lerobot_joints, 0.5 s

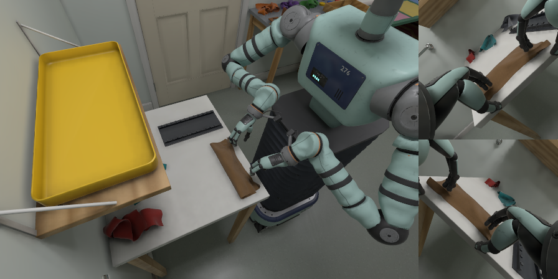R joints 39 39 -68 137 35 -111 119, 350 -51 41, 11 16 -98, 99 10 13, 39, tips 12 13 104, 18 65 105, 3 65 105. L joints 23 39 -54 140 30 -105 102, 347 87 42, 11 -16 -98, -99 9 -13, 39, tips 13 -14 105, 18 -65 106, 3 -65 105. Torso joints 227. Base. Camera 676 338 709, -26 -54 -80, -92 40 3
{"right_j1.pos": 38.9, "right_j2.pos": 38.6, "right_j3.pos": -68.2, "right_j4.pos": 136.6, "right_j5.pos": 34.9, "right_j6.pos": -110.7, "right_j7.pos": 119.2, "right_grip.pos": 49, "right_thumb_x.pos": 12.2, "right_thumb_y.pos": 13.2, "right_thumb_z.pos": 104.2, "right_index_x.pos": 18.0, "right_index_y.pos": 65.1, "right_index_z.pos": 105.2, "right_middle_x.pos": 3.3, "right_middle_y.pos": 65.2, "right_middle_z.pos": 105.1, "left_j1.pos": 23.3, "left_j2.pos": 39.0, "left_j3.pos": -54.1, "left_j4.pos": 140.0, "left_j5.pos": 30.0, "left_j6.pos": -105.0, "left_j7.pos": 102.0, "left_grip.pos": 48, "left_thumb_x.pos": 12.6, "left_thumb_y.pos": -13.6, "left_thumb_z.pos": 104.8, "left_index_x.pos": 18.1, "left_index_y.pos": -65.2, "left_index_z.pos": 105.7, "left_middle_x.pos": 3.4, "left_middle_y.pos": -65.3, "left_middle_z.pos": 105.5, "t1.pos": 227.1, "forward.pos": 0.0, "left.pos": 0.0, "turn_left.pos": 0.0}

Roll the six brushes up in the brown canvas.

{"right_j1.pos": 39.2, "right_j2.pos": 37.9, "right_j3.pos": -65.7, "right_j4.pos": 136.2, "right_j5.pos": 34.7, "right_j6.pos": -108.1, "right_j7.pos": 120.4, "right_grip.pos": 50, "right_thumb_x.pos": 12.3, "right_thumb_y.pos": 12.6, "right_thumb_z.pos": 104.2, "right_index_x.pos": 17.9, "right_index_y.pos": 64.7, "right_index_z.pos": 105.2, "right_middle_x.pos": 3.3, "right_middle_y.pos": 65.7, "right_middle_z.pos": 105.1, "left_j1.pos": 24.0, "left_j2.pos": 38.5, "left_j3.pos": -51.3, "left_j4.pos": 139.2, "left_j5.pos": 30.7, "left_j6.pos": -101.8, "left_j7.pos": 103.0, "left_grip.pos": 49, "left_thumb_x.pos": 12.8, "left_thumb_y.pos": -13.8, "left_thumb_z.pos": 104.5, "left_index_x.pos": 18.1, "left_index_y.pos": -64.7, "left_index_z.pos": 105.6, "left_middle_x.pos": 3.4, "left_middle_y.pos": -64.8, "left_middle_z.pos": 105.4, "t1.pos": 227.1, "forward.pos": 0.0, "left.pos": 0.0, "turn_left.pos": 0.0}
